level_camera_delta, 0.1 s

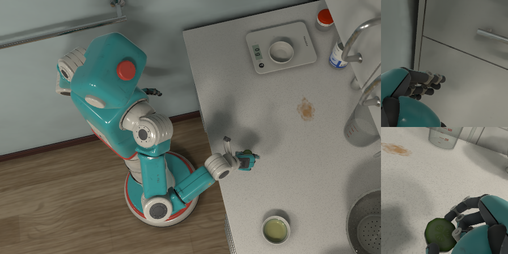R 89 1235 357, 9 84 53, 98 1 -18, 16, tips 11 14 72, 10 50 73, 4 29 45, -6 27 40, -14 27 36. L -241 1429 629, 76 45 -47, -50 -7 -86, 63, tips 10 8 81, 14 -69 82, 3 -70 83, -8 -70 80, -19 -69 68. Camera 2201, -7 94 34, 100 7 0

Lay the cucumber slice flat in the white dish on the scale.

R509489529498496499485t500504499i500497499m500500501r500500500l500500500
